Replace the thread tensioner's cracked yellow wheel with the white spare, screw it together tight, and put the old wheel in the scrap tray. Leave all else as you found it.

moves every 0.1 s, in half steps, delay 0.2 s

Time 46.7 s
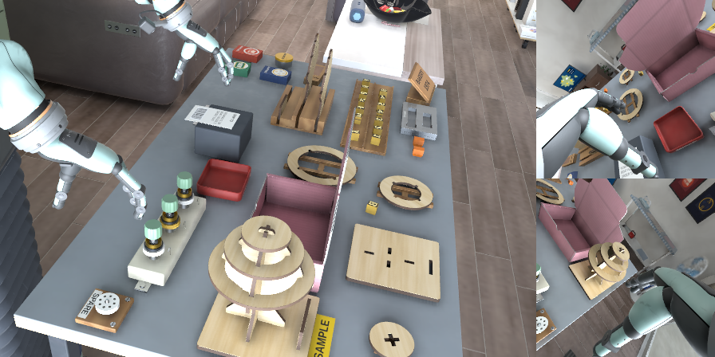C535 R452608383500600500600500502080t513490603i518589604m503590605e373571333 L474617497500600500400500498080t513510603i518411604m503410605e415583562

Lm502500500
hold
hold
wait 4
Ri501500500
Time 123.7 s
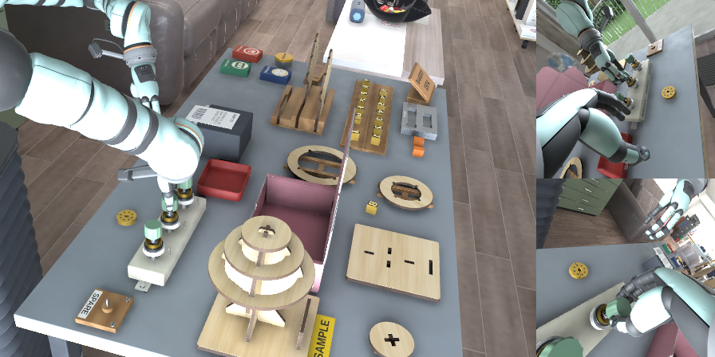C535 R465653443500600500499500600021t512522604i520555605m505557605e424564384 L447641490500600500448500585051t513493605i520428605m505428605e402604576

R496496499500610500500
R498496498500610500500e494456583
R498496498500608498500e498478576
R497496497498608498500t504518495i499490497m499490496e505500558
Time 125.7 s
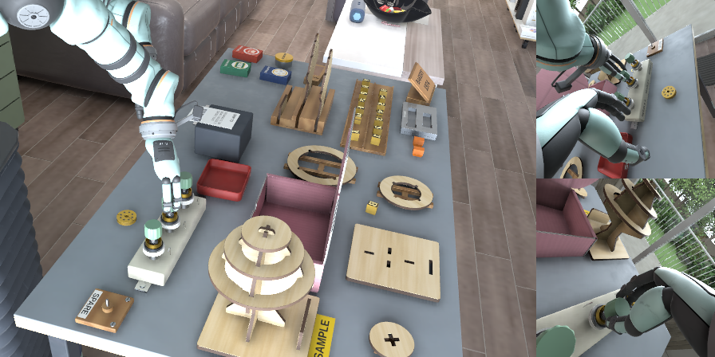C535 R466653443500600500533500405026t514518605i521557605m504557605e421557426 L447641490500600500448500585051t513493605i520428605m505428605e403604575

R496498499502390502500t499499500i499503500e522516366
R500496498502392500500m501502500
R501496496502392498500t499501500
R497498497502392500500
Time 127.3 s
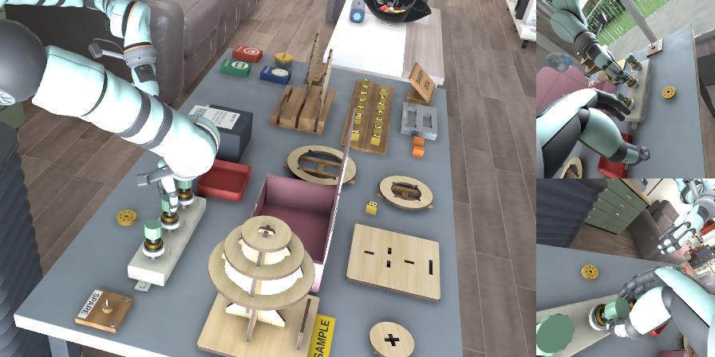C535 R466653443501600500453500588034t513516604i520563605m506563605e427568393 L447641490500600500448500585051t513493605i520428605m505428605e403604576

R497496503498454502500i500494500m500496500
R496496499498480500500t500504500i500494500m500496500
Rt500499500i500494500m500496500
R496498499i500500499m500496501
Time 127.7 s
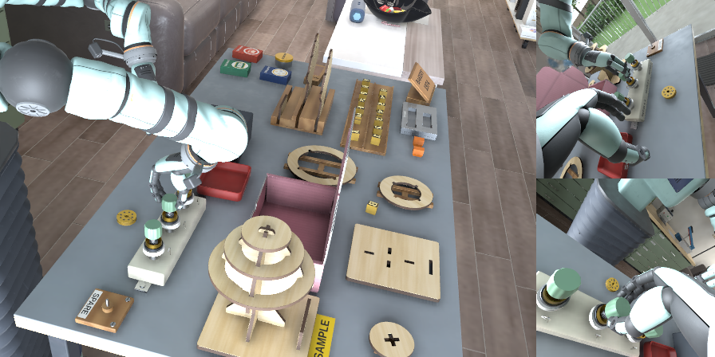C535 R466653443499600500413499550026t513520604i520558606m506559605e429577405 L447641490500600500448500585051t513493605i520428605m505428605e403604576

Rt500505499i499497499m500499500
R498498498500512500500t501514497i499494498m500497498
R497498497500534500500t501519495i499491498m499495497
R497498497502562498500t501514497i499493498m500496498
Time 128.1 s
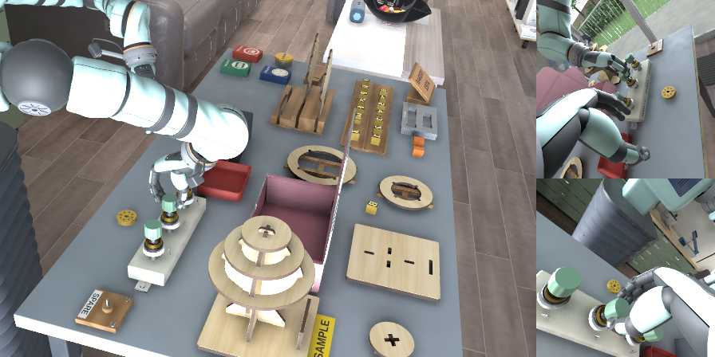C535 R465653443500600500412500548024t513519604i520556605m506556606e429577406 L447641490500600500448500585051t513493605i520428605m505428605e403604576

R497498497500588498500i499492498m500495498
R495496497500602500500t502514496m500494498
R496496499502608500500t503516496i498490498m499493498
R498496498502610500500t504518495i498490497m499492497e476450456
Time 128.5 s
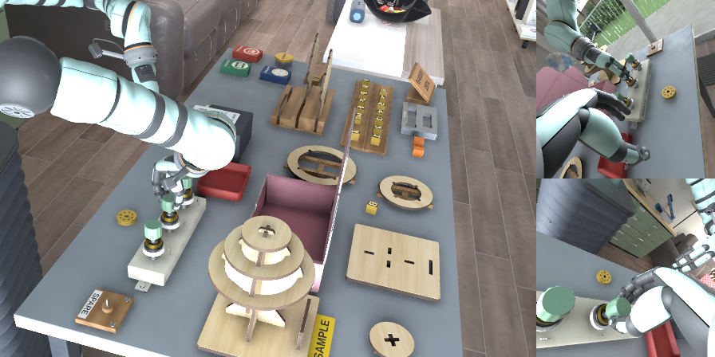C535 R466653443500600499441501581022t512522604i521555605m506557605e428571395 L447641490500600500448500585051t513493605i520428605m505428605e403604576

R498496498502608500500
R498498498500608500500
R498498498500608500500
R498496498500608500500
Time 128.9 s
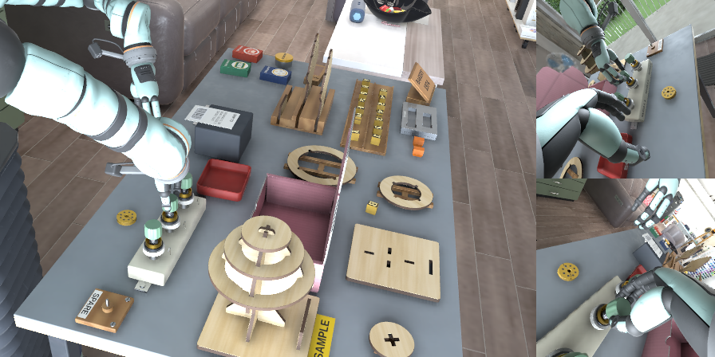C535 R465653443500600500519500598021t512522604i520555606m505556605e422560384 L447641490500600500448500585051t513493605i520428605m505428605e403604576

R498496498500608500500
R498496498500608498500e500480566
R497496497498610498500e509510543
R497498497498608500500e517530531
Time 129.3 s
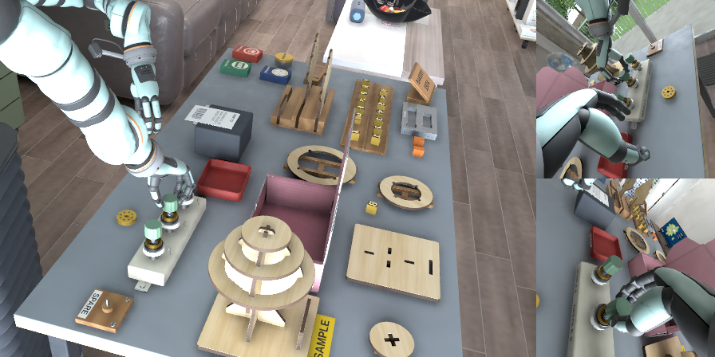C535 R465653443499600501585500553021t512522604i520555605m505556605e420549396 L447641490500600500448500585051t513493605i520428605m505428605e403604576

R497498497498608500500e521542530
R497498497498608500500e518540545
R497498497498608500500
R495498495500606500500
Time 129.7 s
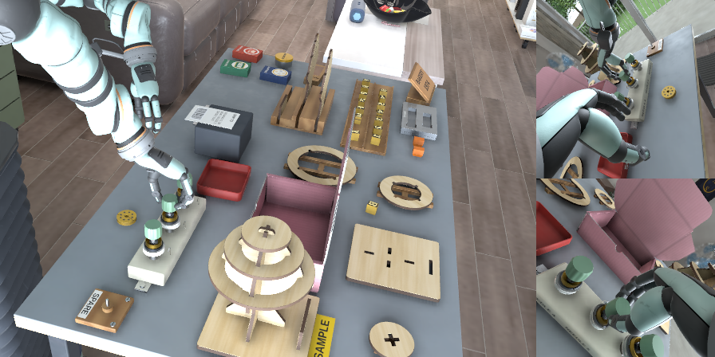C535 R466653443500600500596500473021t513522604i521555605m505556604e423554403 L447641490500600500448500585051t513493605i520428605m505428605e403604576

R495498495500606500500
R497498495498596500500e492522575
R497498495500574500500e488516574
R495498497500548500500t501510498i499495499m500497500e486510556
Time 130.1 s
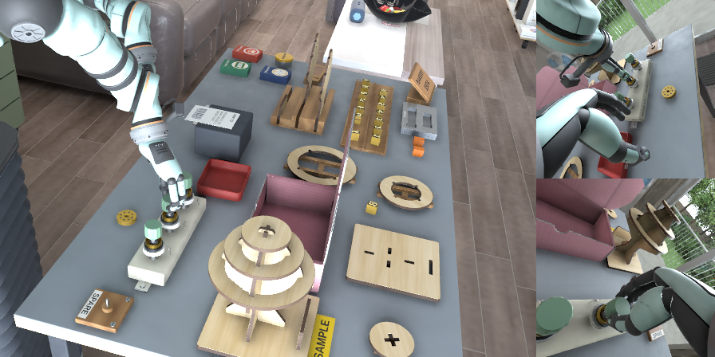C535 R466653443500600500545500411021t514522604i521555605m505555604e424559418 L447641491500600500448500585051t513493605i520428605m505428605e403604576

R495498497500522500500t500501500i500501500m500501500
R497498497500494500500t500499500i500501500
R497498497500466500500t500499500i500502500m500502500e503492485
R497498497500438500500t500499500i500502500m500502500
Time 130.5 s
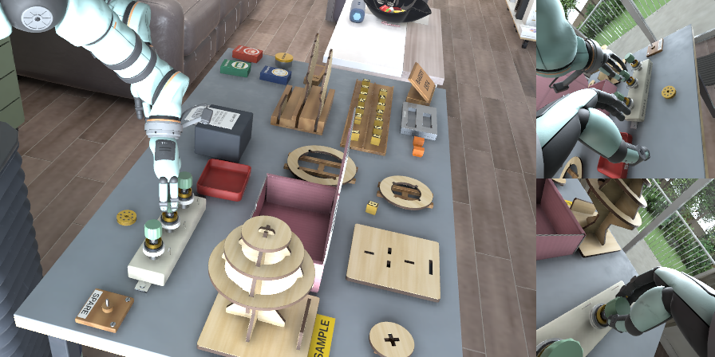C535 R466653443500600500508500400022t514521605i521556606m505556605e421560430 L447641490500600500448500585051t513493605i520428605m505428605e403604575

R497498497500412500500t499498500i500503500m500503500
R495496497500398500500t499496499i500505499m500504500
R496496499502392502500t498497500i499504500e512486407
R496498499502390502500t499498500m501503501e523518364
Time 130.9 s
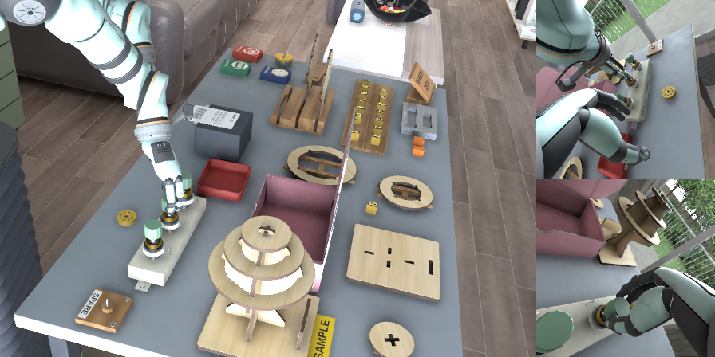C535 R466653443500600499549499413028t514518605i521558606m505558604e421555424 L447641490500600500448500585051t513493605i520428605m505428605e403604575

R499498496502392500500t499500500
R501498496502392500500
R498498498502392500500
R498496498502392500500
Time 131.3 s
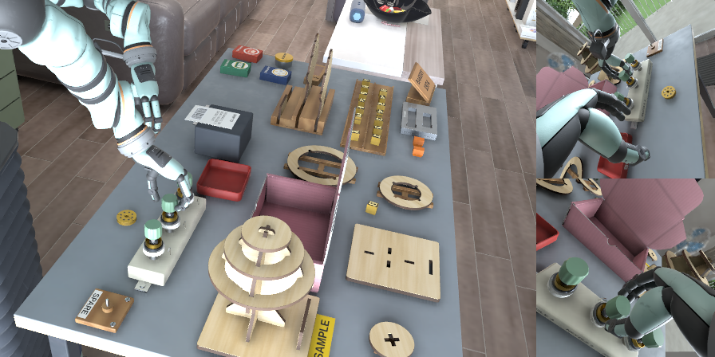C535 R465653443500600499597500477034t513515605i520562606m505562605e423555401 L447641490500600500448500585051t513493605i520428605m505428605e403604576

R498496498502392500500e487494460
R500498498502392500500
R500498498502392500500
R502496500502392500500e513502548
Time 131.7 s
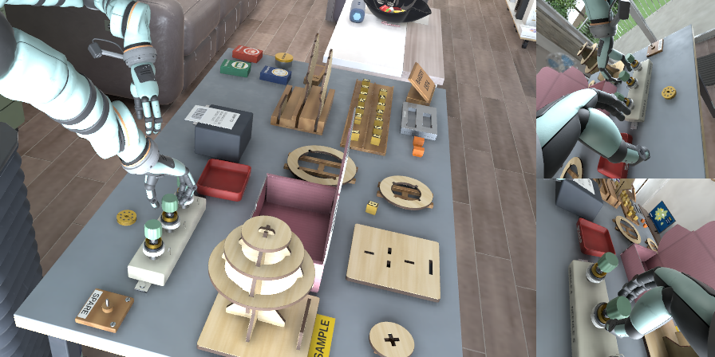C535 R465653443500600500582500557034t513516605i520562606m506562605e421556384 L447641490500600500448500585051t513493605i520428605m505428605e403604576

R500494502500390500500e518530527
R498498498498390500500e523560503
R499498496500392500500e527580500 Le502502498
R500498492498394500500e526580523
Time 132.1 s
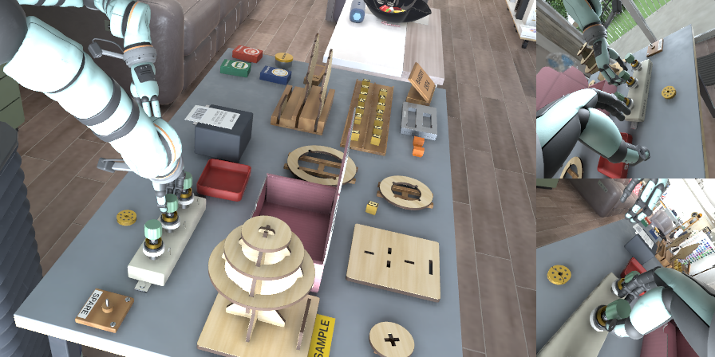C535 R465653444501600501513499599034t513516605i520562606m506562605e423556392 L447641490500600500448500585051t513493605i520428605m505428605e403604576

R499500494498394500500
R496498501498406500500t500505500i500494500m500495500
R495496505500428500500e511544561
R495496503500454500500t500505500i500494500m500495500
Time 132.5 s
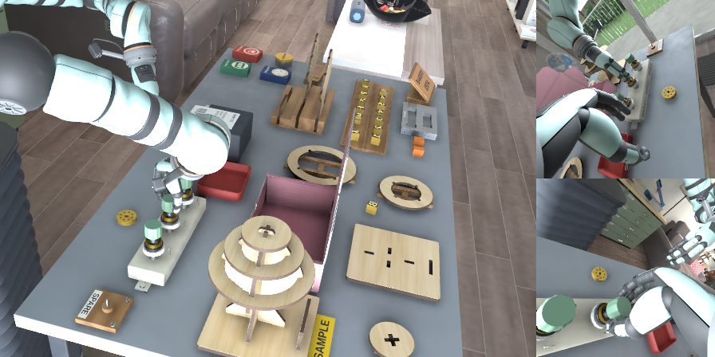C535 R466653442501600500436500577034t513516605i520562606m506562605e428572397 L447641490500600500448500585051t513493605i520428605m505428605e402604575

R496498499498480500500t500505500i500494500m500495500
Rt500499500i500499500m500495500
R495498497500500500500t500501499i500497499m500499499
Rt500509498i499494498m500497498
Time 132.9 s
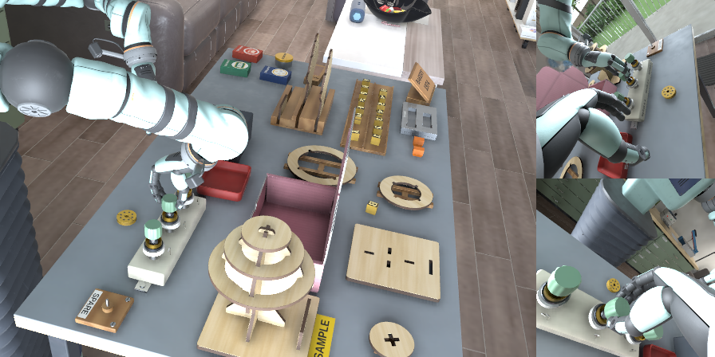C535 R466653443500600500412500548024t513520605i520557606m506557606e429577405 L447641490500600500448500585051t513493605i520428605m505428605e403604576

R497498497500512500500t501517496i499492498m500494497
R497496497500532500500t501515496
R497496497500556500500
R497496497500582500500t502515496i499492498m499493498
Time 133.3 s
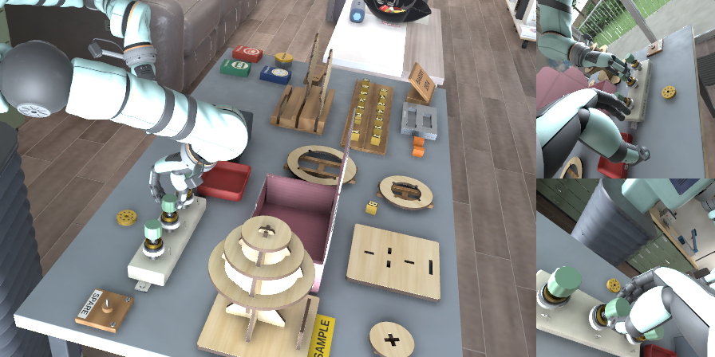C535 R465653443500600500414500551022t513521604i520555605m506556605e429577405 L447641490500600500448500585051t513493605i520428605m505428605e403604576

R497496497500596500500t503516495i498491497m499492497
R495496497502600500500t503518495i498490497m499491497
R497496497502602500500
R497496497500602500500
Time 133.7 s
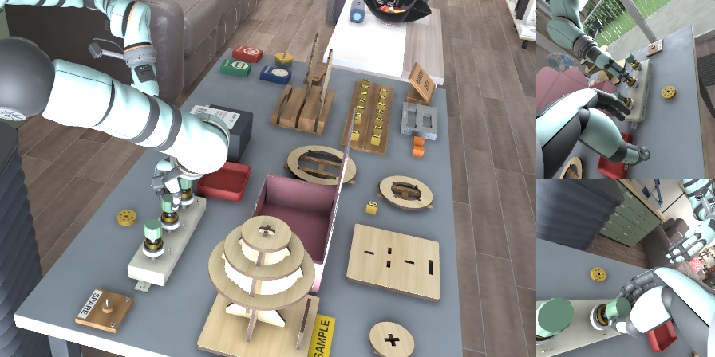C535 R465653443500600499454501589021t512522604i520555606m505556605e427570391 L447641490500600500448500585051t513493605i520428605m505428605e403604576

R496496499500602500500
R496496499500602500500
R496496499500600500500
R496496499500600500500
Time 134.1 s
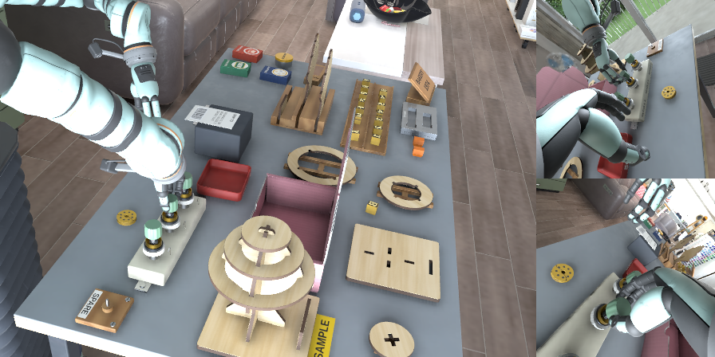C535 R465653443500600500529500596021t512522604i520555606m505556605e422559384 L447641490500600500448500585051t513493605i520428605m505428605e403604576

R498496498500602498500e495464579
R497496497500602498500e500484566
R497496497498600498500e506504546
R497498497498600500500e515526530
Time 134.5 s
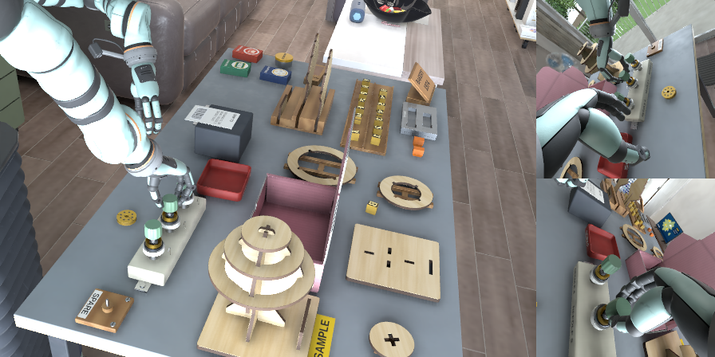C535 R466653443500600501587500548021t512522604i520555606m505556605e420549397 L447641490500600500448500585051t513493605i520428605m505428605e403604576

R497498497498602502500e519538520
R495498497498602502500
R495498497498600500500e503516571
R495496497498598498500
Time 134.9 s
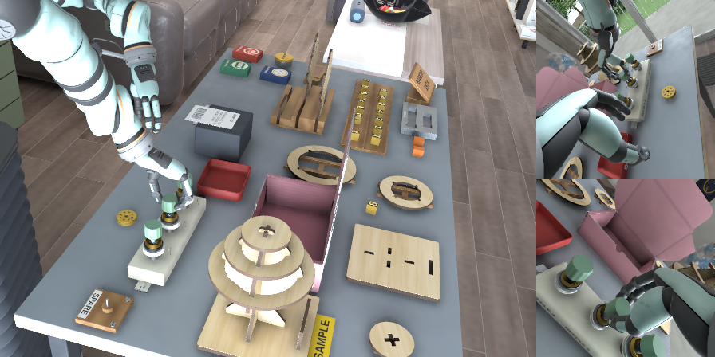C535 R466653443500600501596500474021t513522604i520555606m505555605e423553404 L447641490500600500448500585051t513493605i520428605m505428605e403604575

R495498497500588500500
R495498497500568500500
R495496497500544500500t500509498i499494499m500496499
R495496497500522500500t501500500i500500501m500499500
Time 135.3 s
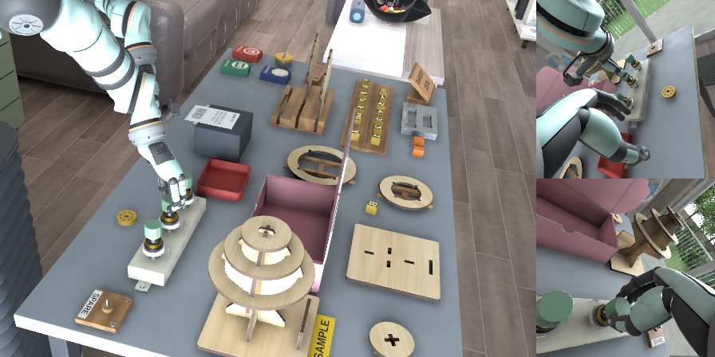C535 R466653443500600500554500416021t514522604i520555606m505555605e423557419 L447641490500600500448500585051t513493605i520428605m505428605e403604575

R498498498500498500500t500499500i500501500m500501500
R498498498500474500500t500499500i500502500m500502500
R500498498500452500500t500498499i500502499m500502499
R500498500500432500500t500497500i500503500m500503500
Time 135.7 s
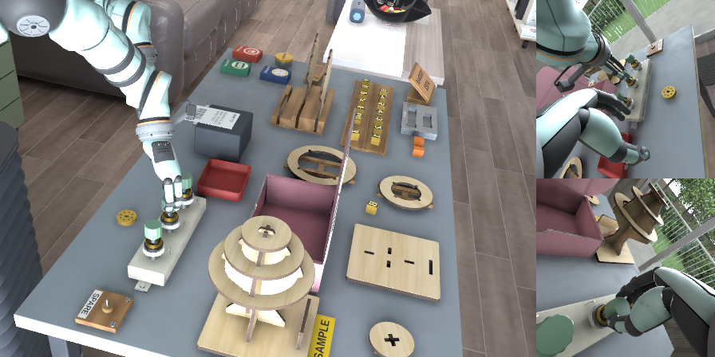C535 R466653443500600500538500407024t514520605i520557606m505556606e423558422 L447641490500600500448500585051t513493605i520428605m505428605e403604575

R498496498502420500500t499495500i500505500m500506500
R496496499502416500500t499497500
R496498499500416500500t499499500m501503500e509512410
R496498499500416500500i500501499
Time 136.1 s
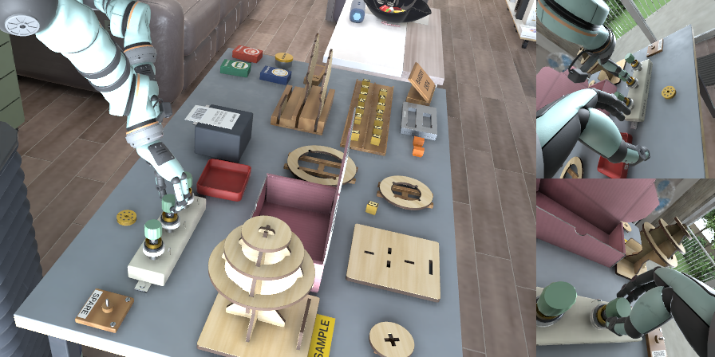C535 R466653443500600500576500435030t514517604i520560606m505560605e423555414 L447641490500600500448500585051t513493605i520428605m505428605e403604575

R497498497502426500500t499506500i500492499m501495500
R497498497502442500500t499505500i500493500m500495500
R498496498500464500500t500505500m500495500
R498496498500486500500t500504500i499501500m500501500
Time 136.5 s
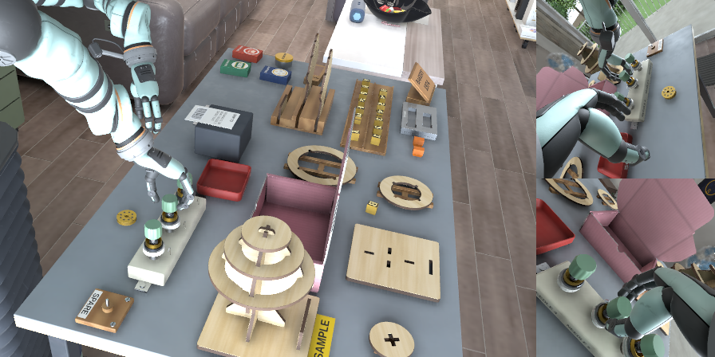C535 R465653443500600500600500491032t513517604i520561605m506562605e424557395 L447641490500600500448500585051t513493605i520428605m505428605e403604576

Rt500504500
Rt500502500i499495499m500497499
Rt501508498i499490498m500493498
R500498500500512500500t501515495i499486497m499489497
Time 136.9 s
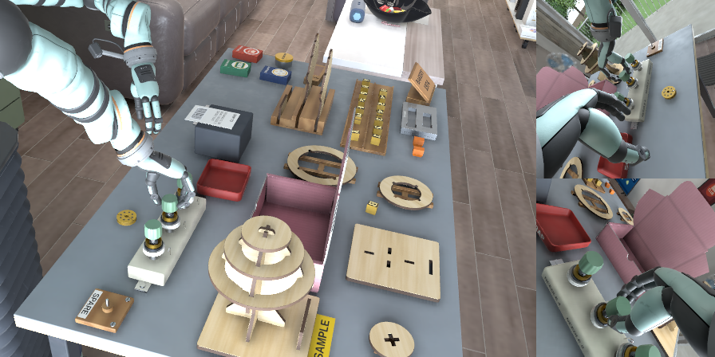C535 R465653443500600500600500507026t513522604i520560606m506560606e423558391 L447641490500600500448500585051t513493605i520428605m505428605e403604576

R498498500500532500500t502520493i499486496m499489496
R498496498500558500500
R498496498500582500500t503520493m500489496
R500498498500596500500
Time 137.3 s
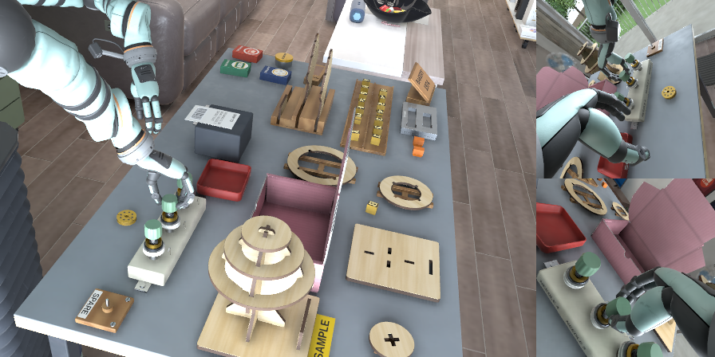C535 R465653443500600500600500496021t512523604i521556605m505557605e424558394 L447641490500600500448500585051t513493605i520428605m505428605e403604576

R500498498500602500500
R500496498500602500500
R499496496498602500500
R499498494498590500500t507521493m499490497e488516578
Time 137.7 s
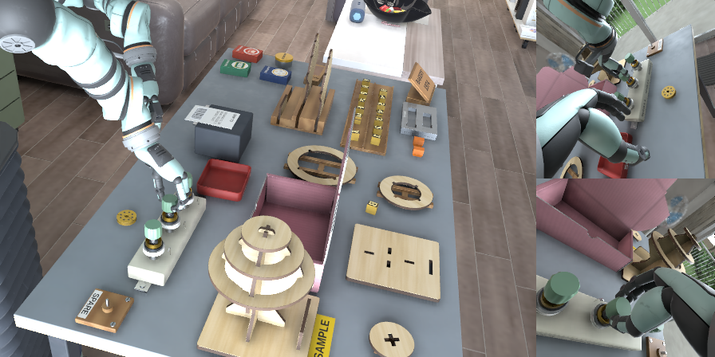C535 R466653443500600500574501433021t511522604i522555605m506557605e424558410 L447641490500600500448500585051t513493605i520428605m505428605e403604575

R497498495500570500500t510521493i497491497e482508578
R495496495500546500500t506511498i498496499m499495499e485506552
R495496497500522500500t502500500i500501500m500500499
R495496495500496500500t503499501i500501500m500501500
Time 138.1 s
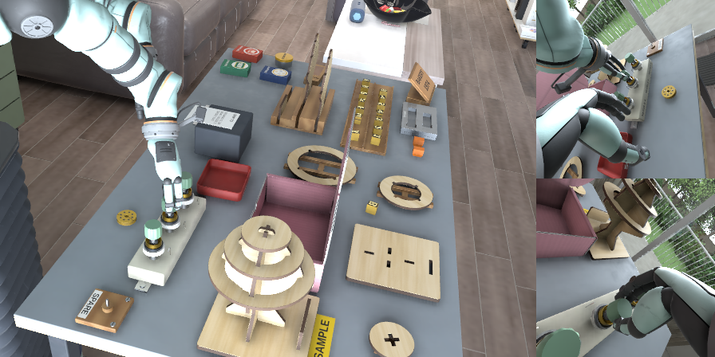C535 R466653443500600500518500402019t505523603i522553605m506557605e422560427 L447641490500600500448500585051t513493605i520428605m505428605e403604575

R495496497500470500500t503498501i500501500m500501500e504494483
R496494499500442500500t503498500i500502500m500502500
R497494497500416500500t502498500i500502500m500503500
R497494497502402500500t503492500i500510500m500509500
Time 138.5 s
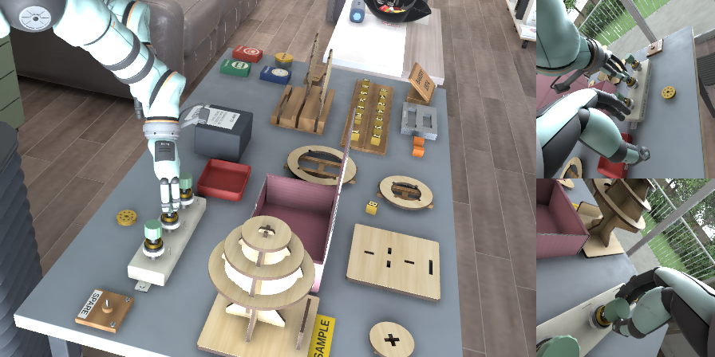C535 R466653443500600500519500402024t505520604i522555605m506557605e421559428 L447641490500600500448500585051t513493605i520428605m505428605e403604575

R496496499502398500500t505492500i499509500m500507500e508480423
R494496499500398500500t504495500e521512379
R497496497500398500500t503499500
R501494494502410500500i499500500
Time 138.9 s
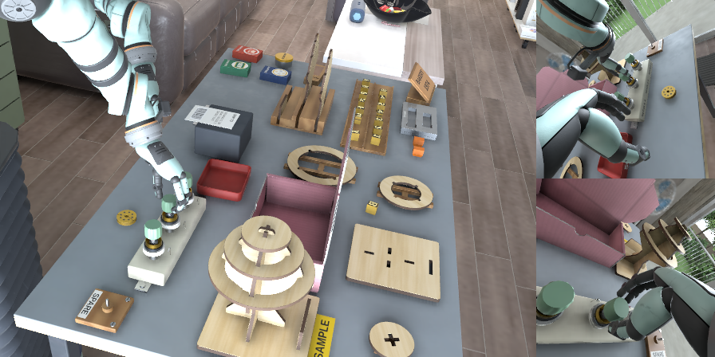C535 R465652443500600500578500437037t509514604i522564605m506565605e421552416 L447641490500600500448501585051t513493605i520428605m505428605e403604576

R499496496502430500500i499500500
R500496498502456500500
R498496500500480500500
hold
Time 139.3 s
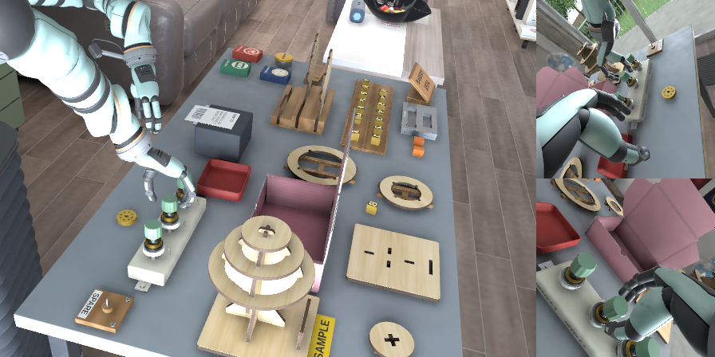C535 R465652443500600500600500499040t512513604i520565605m506566605e423555394 L447641490500600500448500585051t513493605i520428605m505428605e402604576

hold
hold
hold
hold
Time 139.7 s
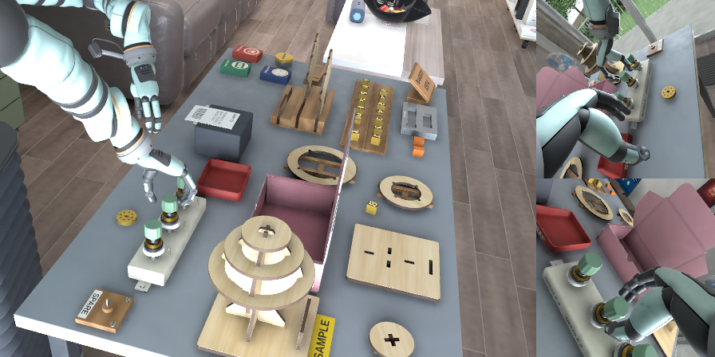C535 R465652443500600499600500508040t512513604i520565605m506566605e422556391 L447641490500600500448500585051t513493605i520428605m505428605e402604576

R500498498
hold
R500498498
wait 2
R498474498t501499500i500501500m500501500 L495496477
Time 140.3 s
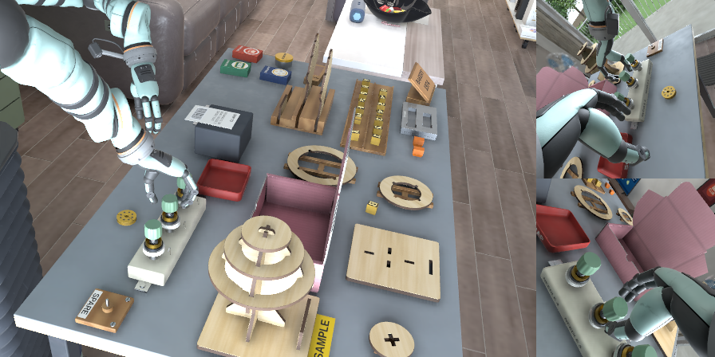C535 R466652443500600500600500508040t512513604i520565605m506566605e423556391 L447641490500600500448500585051t513493605i520428605m505428605e403604575

R495450497502498500500t501497500i500503500m500503500 L492496455
R486432491502486500500t500492500i500509500m500508500 L488496437
R476424483500474500500t500487500i500513500m500513500 L487496423
R452434466500468500500t500488500i500512500m500512500 L485498413
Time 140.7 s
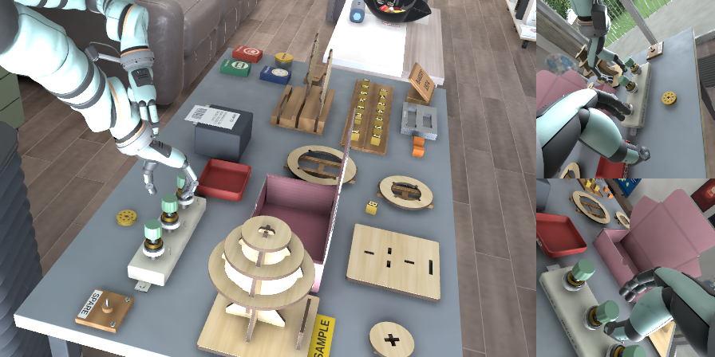C535 R465645442500600500600500510043t513511604i520567605m506568605e421552390 L446641484500600500448500585051t513493605i520428605m505428605e405604572

R430452452500464500500i500507500m500507500 L484504409500500500500
R422474445500464500500e445502399 L486524419
R422490445498466500500e446516405 L489550433
R433498455498472502500 L493572457
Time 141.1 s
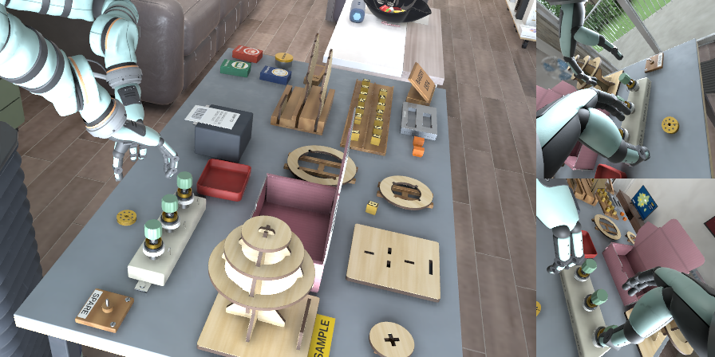C535 R454633435501600500594499534069t513499604i520581605m506580605e410543375 L443642465500600500448500585051t513493605i520428605m505428605e415606558

R448500468500480502500 L495582479
R470500486500488502500e477512468 L496578493
R489498498e494508489 L496570499
L498556502
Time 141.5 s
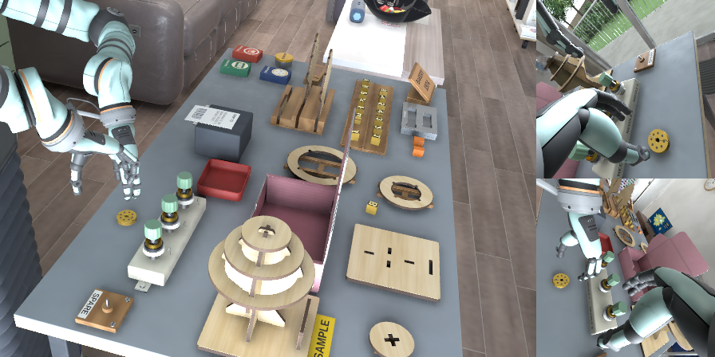C535 R441633426501600501586499551070t513498604i520581605m506580605e399546357 L442659456500600500448500585051t513493605i520428605m505428605e416617549

L498540502
L496520501
L496506501
L498498500
